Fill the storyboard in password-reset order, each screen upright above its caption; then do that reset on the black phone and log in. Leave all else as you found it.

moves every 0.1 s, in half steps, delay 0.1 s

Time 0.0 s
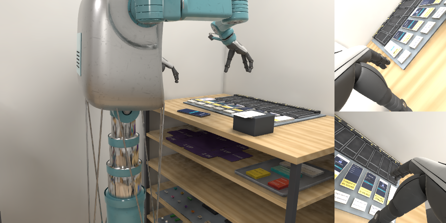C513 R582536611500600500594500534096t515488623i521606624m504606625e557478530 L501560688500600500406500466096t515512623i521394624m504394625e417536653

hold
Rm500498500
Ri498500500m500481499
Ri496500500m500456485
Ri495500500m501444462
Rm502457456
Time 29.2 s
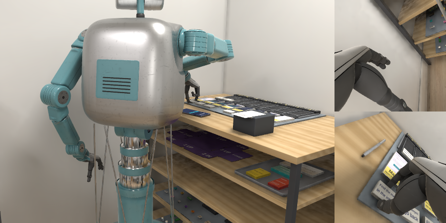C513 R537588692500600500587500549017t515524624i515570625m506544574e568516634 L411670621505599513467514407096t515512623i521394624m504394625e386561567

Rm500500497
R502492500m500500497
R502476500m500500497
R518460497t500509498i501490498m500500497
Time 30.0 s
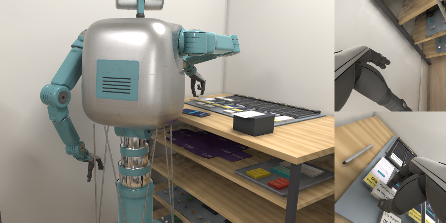C513 R551578690503600500586498550016t515525624i515570625m506544566e578509628 L411670621505599513467514407096t515512623i521394624m504394625e386561567

R607490486496498492500m500500497
R607494486496496490500
R609496486498496490500e542488452
R609500486496498490500m500501499e536488453
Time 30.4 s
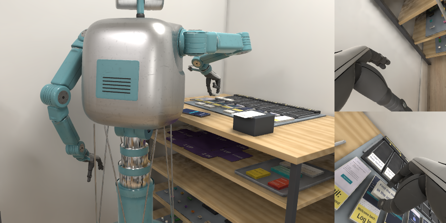C513 R573576687509600497585493553016t515525624i515570625m506544564e587507618 L411670621505599513467514407096t515512623i521394624m504394625e386561567

R607500486496498492500e532494455
R603506486498498492500e528500457
R595512486498498492500e524504463
R572522491e515508475
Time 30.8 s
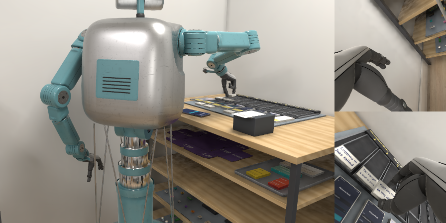C513 R595577684515599496583490554016t515525624i515570625m506545563e593506609 L411670621505599513467514407096t515512623i521394624m504394625e386561567

R544532496500498498500
R520530497
hold
R502502500
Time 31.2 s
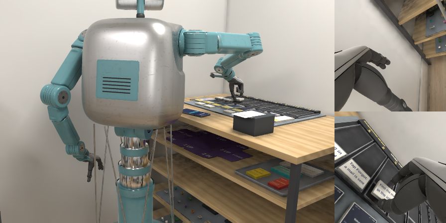C513 R601583683516599496583489555016t515525624i515570625m506545563e594509608 L411670621505599513467514407096t515512623i521394624m504394625e386561567

hold
hold
R498510502500500498500
R498518502500498494500
R498516502
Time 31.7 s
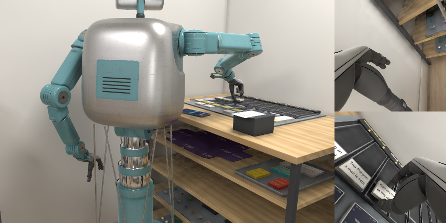C513 R601584684518598496582488555016t515525624i515570625m506545563e594510608 L411670621505599513467514407096t515512623i521394624m504394625e386561567

R498506502500500498500
R494504502
R492502502500500502500t501507499i501493499
R494502502500500510500t500502500i500498500
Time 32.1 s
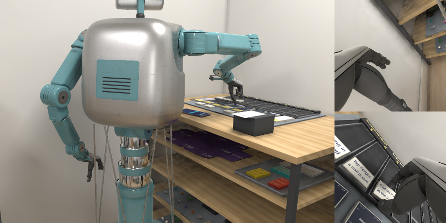C513 R600585684518598496582487555017t514525624i515569625m506545563e593510609 L411670621505599513467514407096t515512623i521394624m504394625e386561567

R502502500497502516500t500499500i500501500
R504500500497502514500t500498500
Rt500498500i500502500
Rt500498500i500502500
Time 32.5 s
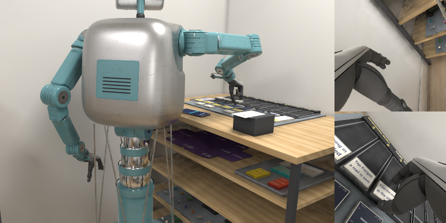C513 R600585684510599494584495555020t514523624i515571625m506545563e594510608 L411670621505599513467514407096t515512623i521394624m504394625e386561567

Rt500495500i500505500m500500502
Rt501495500i500504500m500499505
Rm500500506
Rm500500506
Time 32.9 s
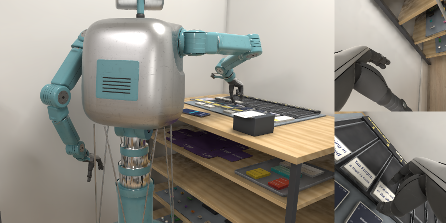C513 R600585684510599494584495555026t515518624i515576625m506544567e594510608 L411670621505599513467514407096t515512623i521394624m504394625e386561567

R498490496502500500500m500500506
R498470490504500502500m500499505
R497458468508500506500
R493462434512500510500e535476419
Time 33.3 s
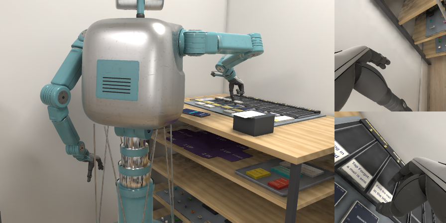C513 R600580681508600497584495554027t515518624i515576625m506543573e597508603 L411670621505599513467514407096t515512623i521394624m504394625e386561567

R490476404517498515500t500503500i500498500
R486488389521498517500t501507499i501493499m500500499
R485496383521500517500t500502500i500498500m500500501
R485500381521500517500t500499500
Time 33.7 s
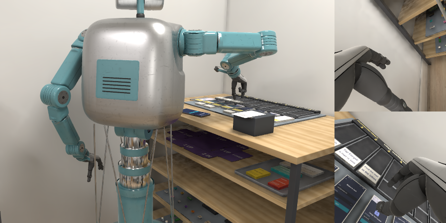C513 R597577660497599512584496554020t516522624i515572625m506543573e604507576 L411670621505599513467514407096t515512623i521394624m504394625e386561567

R485502381521498519500
R485504381521498519500i500501500
R485504383521500519500
R487506383521500517500e428504337
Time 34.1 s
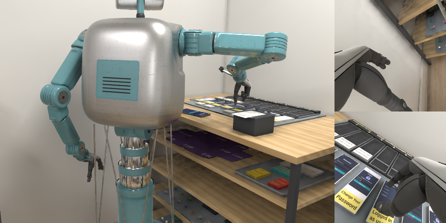C513 R593577636485595527584498555024t515519624i515574625m506543575e598509542 L411670621505599513467514407096t515512623i521394624m504394625e386561567

R487508387521498517500e410500350
R486510395521498517500e403492374
R490514412516500513500e416484407
R493520436510500508500e440492444
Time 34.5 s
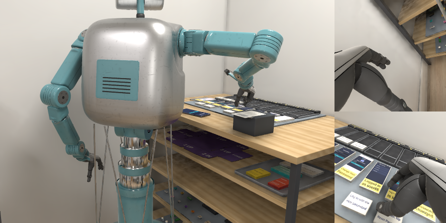C513 R590579615475588540583499555024t515519624i515574625m506543575e580508515 L410670621505599513467514407096t515512623i521394624m504394625e386561567

R495520464
R499512486502500502500
hold
R500500500
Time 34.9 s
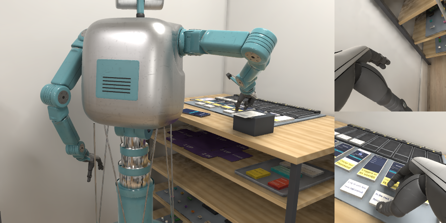C513 R589581610473586542583499555024t515519624i515574625m506543575e575508512 L411670621505599513467514407096t515512623i521394624m504394625e386561567

hold
R500502500
R500514500
R498528500
R498530498
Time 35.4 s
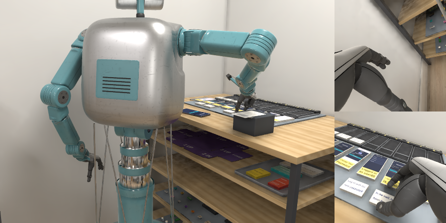C513 R589584610473586542583499555024t515519624i515574625m506543575e576510512 L411670621505599513467514407096t515512623i521394624m504394625e386561567

R500524498t500503500i500498500
R500516500t500505500i500496500
R500510500i500496500
Rt500504500i500496500
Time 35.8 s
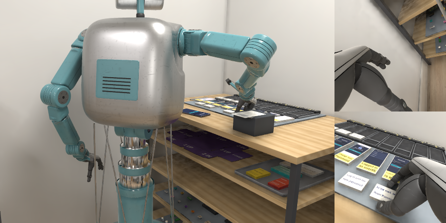C513 R589588610473586542583499555020t515522624i515571625m506543575e576513512 L411670621505599513467514407096t515512623i521394624m504394625e386561567

Rt500504500i500496500
R502502500i500498500
Rt500503499i500498499m500500499
Rt500507499i501494499m500500497
Rt500511498i501490498
Rt500511498i501491498m500500497
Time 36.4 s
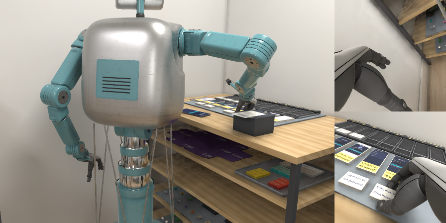C513 R589588610472586542583500555017t516523624i516568625m506543572e576513512 L410670621505599513467514407096t515512623i521394624m504394625e386561567

R502492502t500512497i501491498m500500497
R502476502m500500497
R505462516t500510498i500492498m500500497
R513458537500500498500t500506499i500495499m500500497
